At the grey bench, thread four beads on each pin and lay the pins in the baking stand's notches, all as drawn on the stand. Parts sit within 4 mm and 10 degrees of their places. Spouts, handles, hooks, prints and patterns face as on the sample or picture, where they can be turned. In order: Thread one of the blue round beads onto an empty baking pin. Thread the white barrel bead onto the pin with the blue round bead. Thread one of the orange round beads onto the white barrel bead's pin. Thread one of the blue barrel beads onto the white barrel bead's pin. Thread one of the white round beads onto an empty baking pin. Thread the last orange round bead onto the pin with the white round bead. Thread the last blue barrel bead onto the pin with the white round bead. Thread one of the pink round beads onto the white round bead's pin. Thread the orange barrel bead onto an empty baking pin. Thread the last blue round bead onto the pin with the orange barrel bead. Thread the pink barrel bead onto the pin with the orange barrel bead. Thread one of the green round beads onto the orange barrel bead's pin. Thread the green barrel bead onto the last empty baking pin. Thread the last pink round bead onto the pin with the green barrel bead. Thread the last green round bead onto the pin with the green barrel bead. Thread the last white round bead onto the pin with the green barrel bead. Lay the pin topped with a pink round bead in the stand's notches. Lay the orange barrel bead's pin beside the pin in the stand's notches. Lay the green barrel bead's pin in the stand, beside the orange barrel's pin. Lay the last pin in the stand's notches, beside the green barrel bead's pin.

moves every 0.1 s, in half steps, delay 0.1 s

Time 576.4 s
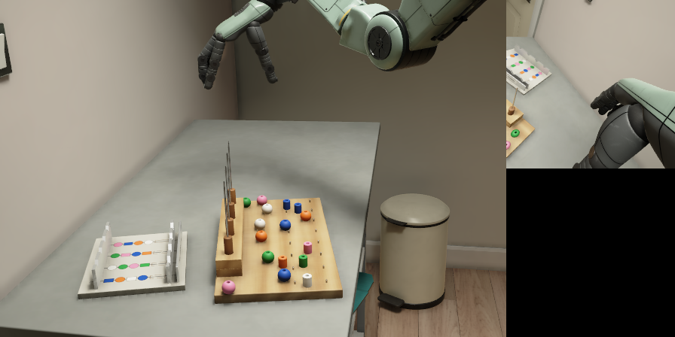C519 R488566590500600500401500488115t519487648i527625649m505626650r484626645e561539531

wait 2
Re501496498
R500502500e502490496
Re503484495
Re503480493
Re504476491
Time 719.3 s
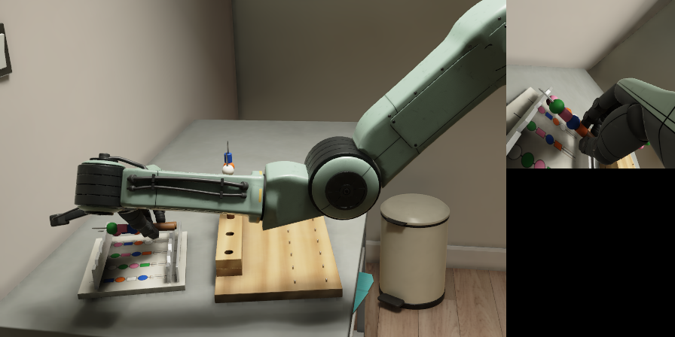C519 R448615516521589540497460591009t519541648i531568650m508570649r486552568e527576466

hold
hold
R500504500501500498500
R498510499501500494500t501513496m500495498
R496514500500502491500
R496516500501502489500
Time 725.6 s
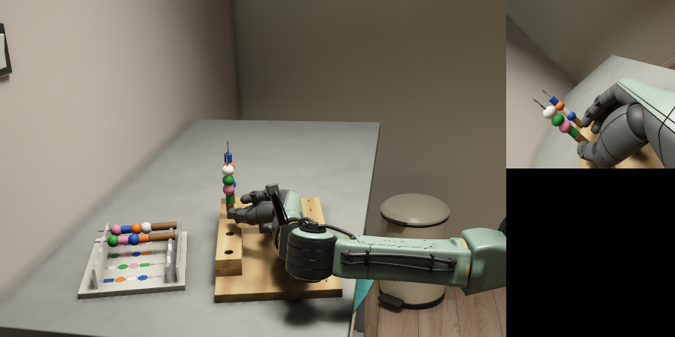C519 R488613526423520560561500579023t519535649i531576651m508577650r486548580e600608467

R481504517501502498500t500501500i499497499m500499500
R483504516t500504500i499493499m500496500
R487502514t500505500m500495500
R492502507t500505500i500495500m500495500
Rt500504500i500496500m500495500
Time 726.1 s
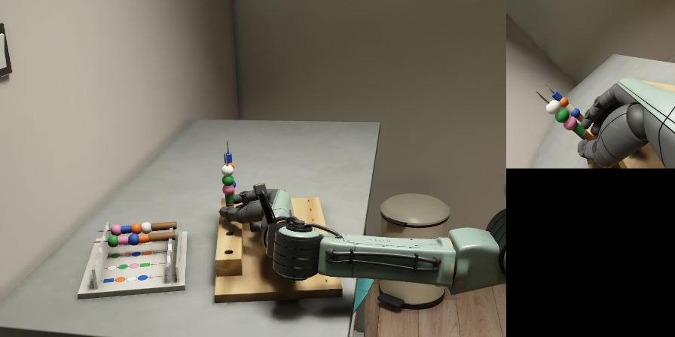C519 R484614530423521561562500579014t519538649i530571650m508573650r486548580e595607467

R500500500t500499500i500501500m500495500
Rm500495500
Rt500505499i500497499m500499499
Rt501511497i500494499m500498498r500501497
Rt501516496i499492498m500496497r500500496
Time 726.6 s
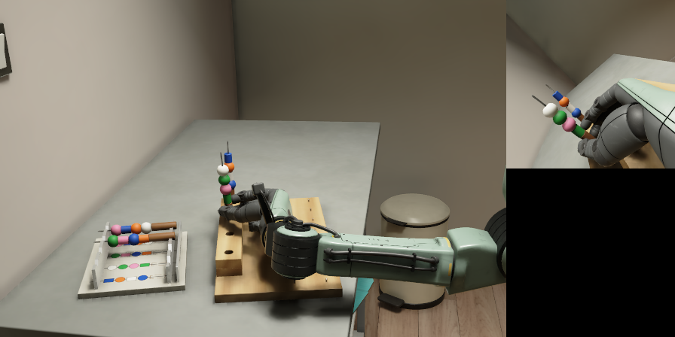C519 R484614530423521561562500579011t520539649i531569650m508570650r486548579e595607467

R498490499t501514496
R500476500m499495498r500500497
R503468499499500497500r500500497
R504470497500500496500r500500497
R504470491500498487500r500501497
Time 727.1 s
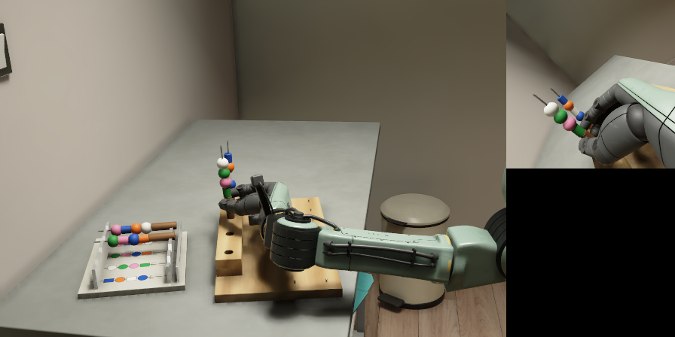C519 R484609530423522560562499579009t519541649i531569650m508570649r486549574e595607467

R506468483500498478500r500501497
R491472478501498470500
R467476476503498466500r500501497
R455478474501498465500
R451478472500498462500
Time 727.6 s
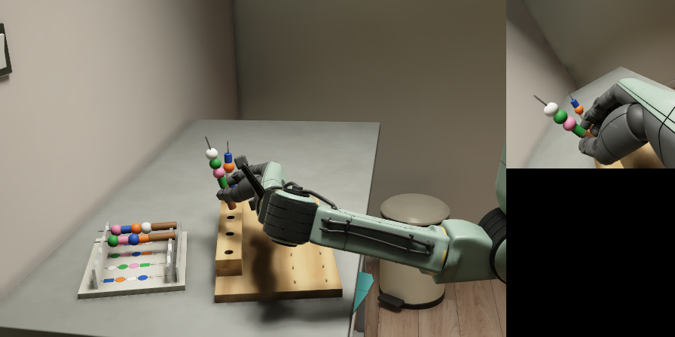C519 R481603524430541559558483580009t519541649i531569650m508570649r486550570e586607467

R449478472500498462500i499492498r500501498
R449478472502498463500
R449480472502496463500
R448482473499496464500
R450484474499498464500
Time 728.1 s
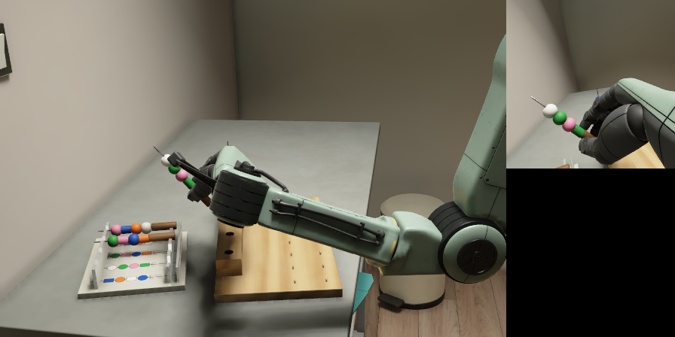C519 R466598516450564558545462581009t519541649i531569651m508570649r486551567e566601464

R453486473500498462500
R455496474500496462500
R459506478499496464500
R465516481499498464500
R468524483499496464500
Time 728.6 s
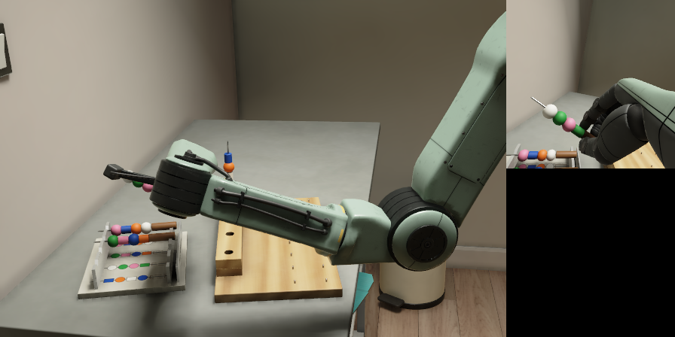C519 R455598509475578558528448581009t519541649i531569651m508570649r486551567e548593461

R472534484499496464500
R476544486502496463500
R479550488501498465500t503513497i498492497m500495498r500501500
R481550489498498466500
R485540490498498472500
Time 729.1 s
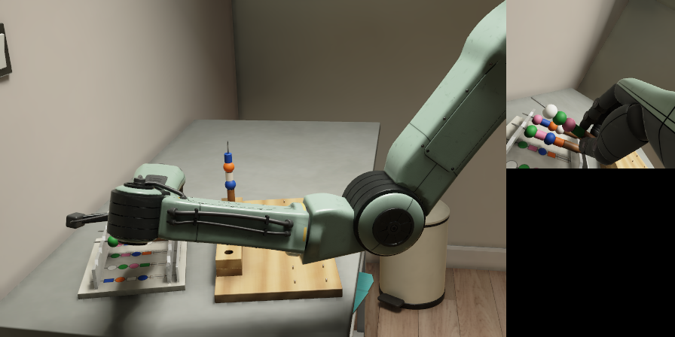C519 R450610506499581558508442581009t519541649i531568650m508570649r486552567e536585458

R490528493500498482500
R495514497500498491500
hold
hold
R501506498498496499500
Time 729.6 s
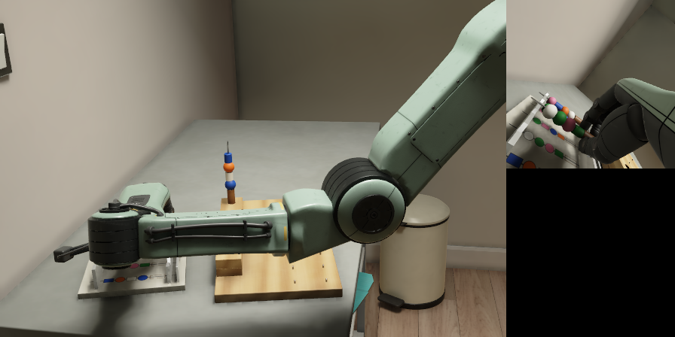C519 R449615505509581558500441581009t519540649i531568650m508570649r486552567e533582458

R502514496499494497500
R502514496500496496500
R499510497501498494500
R498508499501500498500
R500508500501500503500
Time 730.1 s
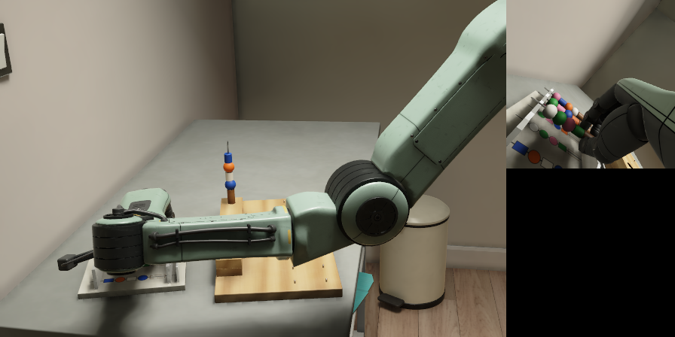C519 R449618504510580559496442581009t519540649i531569650m508570649r486552567e534582458

R502506501499500506500
R503504499499500506500t502510497i499494498m500497499
R500502500t501503499i499498499m500499499
Rt500499500i500501500m500501500
R500500500
